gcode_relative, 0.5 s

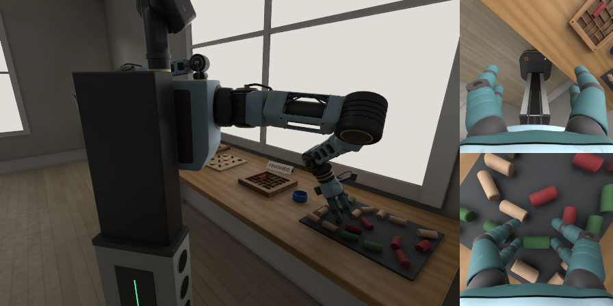R 221 -562 841, -5 -50 -86, -99 11 0, 46, tips 19 -31 131, 19 31 131, -19 31 131, -19 -31 131. L 369 -8 1122, 0 0 -100, 0 -100 0, 112, tips 19 66 131, 19 -66 131, -19 -66 131, -19 66 131. Base. Camera -580 -334 1283, 93 20 -29, 21 -98 0

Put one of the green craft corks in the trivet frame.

T1 G91 G1 X17.7 Y17.9 Z43.7 A0.1 B0.0 C-2.6 S45.7
T2 G91 G1 X-0.3 Y0.1 Z0.1
